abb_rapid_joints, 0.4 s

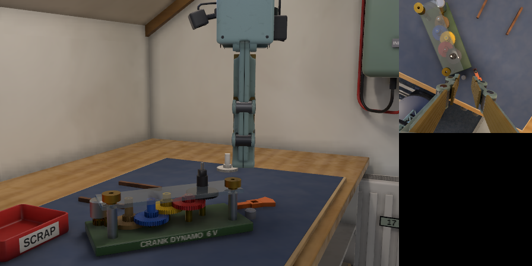R joints 16 45 97 -1 37 145, 815 -222 121, 0 -1 -100, 33 -94 1, 34. Torso joints 153. Camera 570 426 259, 44 -88 -16, -89 -45 0
MoveAbsJ [15.7,45.3,97.4,-0.6,36.9,145.2], vmax, fine, tool0;
g_MoveTo 34.0;
Set_torso [153.3];

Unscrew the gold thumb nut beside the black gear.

MoveAbsJ [12.4,44.3,99.8,0.0,35.7,161.0], vmax, fine, tool0;
